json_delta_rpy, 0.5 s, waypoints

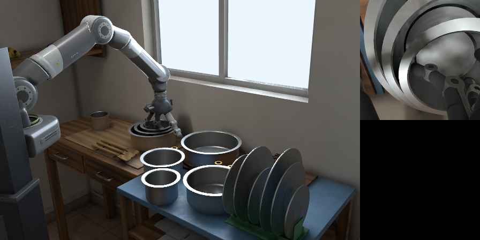R 630 -338 70, -3 -4 -100, 56 83 -5, 85, tips 0 -116 162, 30 99 171, 0 -7 166, -30 98 172. Base. Camera -953 -818 721, 91 23 -34, 23 -97 -4

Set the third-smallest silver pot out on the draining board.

{"arm": {"position": {"x": 0.1, "y": -0.2, "z": 7.1}, "rotation": {"roll": 0.1, "pitch": -0.1, "yaw": 0.0}, "grip": 0.48, "thumb": {"thumb_x": 0.0, "thumb_y": -1.0, "thumb_z": -0.9}, "index": {"index_x": 0.0, "index_y": 15.6, "index_z": -9.2}, "middle": {"middle_x": 0.0, "middle_y": -12.8, "middle_z": -9.0}, "ring": {"ring_x": 0.0, "ring_y": 15.6, "ring_z": -9.2}}, "base": {"forward": 0.1, "left": 0.0, "turn_left": 0.0}}
